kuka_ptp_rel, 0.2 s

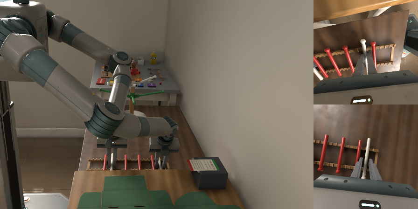R joints 57 30 -84 71 83 -58 -53, 653 -140 22, 0 34 -94, 100 -1 0, 25. L joints 69 -13 -119 79 74 -74 10, 429 -136 20, 1 18 -98, -100 1 0, 11. Torso joints 800. Base. Camera 439 -1296 803, 14 92 -38, 99 -12 8

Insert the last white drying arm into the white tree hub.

R: PTP_REL {A1 -0.15, A2 0.00, A3 0.11, A4 -0.20, A5 0.14, A6 0.08, A7 0.12}
R: GRIP(0.0)
L: PTP_REL {A1 0.41, A2 0.01, A3 0.30, A4 0.49, A5 0.25, A6 -0.35, A7 0.21}
L: GRIP(0.0)
